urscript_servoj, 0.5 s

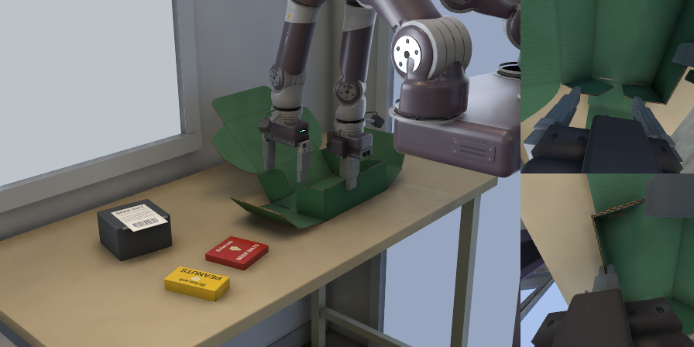R joints -33 64 -5 114 4 7 -62, 360 12 847, -1 0 -100, 100 2 -1, 3. L joints -12 47 24 88 -2 19 -77, 471 107 879, 4 0 -100, -100 0 -4, 94. Torso joints 790. Base. Camera -543 1196 1426, 67 -66 -35, -71 -70 -3
servoj([-0.5841, 1.1104, -0.0816, 1.9941, 0.0733, 0.1262, -1.0768]) # right
rq_move(248) # right
servoj([-0.2038, 0.8158, 0.4197, 1.5275, -0.0309, 0.3368, -1.3394]) # left
rq_move(0) # left
set_torso([0.790])
set_base([0.000, 0.000, 0.0000])

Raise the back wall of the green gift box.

servoj([-0.5807, 1.1107, -0.0837, 1.9911, 0.0652, 0.1186, -1.0507]) # right
rq_move(254) # right
servoj([-0.2118, 0.8142, 0.4554, 1.5684, 0.0020, 0.3068, -1.3622]) # left
rq_move(64) # left
